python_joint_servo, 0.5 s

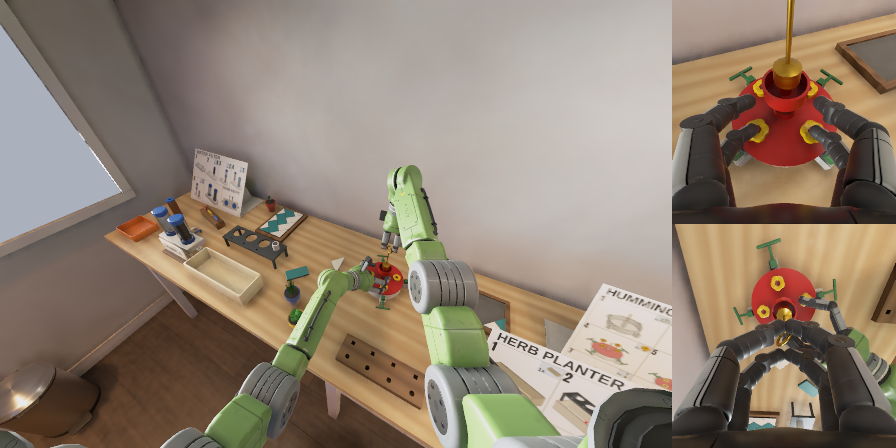R joints 2 38 56 12 130 135 -27, 651 -221 220, 0 0 -100, -90 43 0, 0, tips 18 -5 146, 18 8 146, -18 7 146, -18 -6 146. L joints -26 15 24 54 51 -52 58, 633 -189 78, 48 -70 -53, -83 -56 0, 60, tips 18 38 147, 18 -38 147, -18 -38 147, -18 38 146. Torso joints 801. Base. Camera 115 -4 778, 76 -4 -64, -5 -100 0
right.servo_j([0.039, 0.663, 0.977, 0.209, 2.264, 2.349, -0.469])
right.gripper.move(0.000)
right.move_thumb(0.018, -0.005, 0.146)
right.move_index(0.018, 0.008, 0.146)
right.move_middle(-0.018, 0.007, 0.146)
right.move_ring(-0.018, -0.006, 0.146)
left.servo_j([-0.453, 0.258, 0.413, 0.940, 0.886, -0.906, 1.016])
left.gripper.move(0.060)
left.move_thumb(0.018, 0.038, 0.147)
left.move_index(0.018, -0.038, 0.147)
left.move_middle(-0.018, -0.038, 0.147)
left.move_ring(-0.018, 0.038, 0.146)
torso.move(0.801)
base.move(0.000, 0.000, 0.000)

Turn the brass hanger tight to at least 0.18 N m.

right.servo_j([0.039, 0.643, 0.831, 0.422, 2.203, 2.433, 0.256])
right.move_thumb(0.018, -0.003, 0.145)
right.move_index(0.018, 0.005, 0.144)
right.move_middle(-0.018, 0.004, 0.144)
right.move_ring(-0.018, -0.003, 0.145)
left.servo_j([-0.454, 0.270, 0.394, 0.919, 0.885, -0.892, 1.000])
left.move_middle(-0.018, -0.046, 0.147)
left.move_ring(-0.018, 0.041, 0.147)
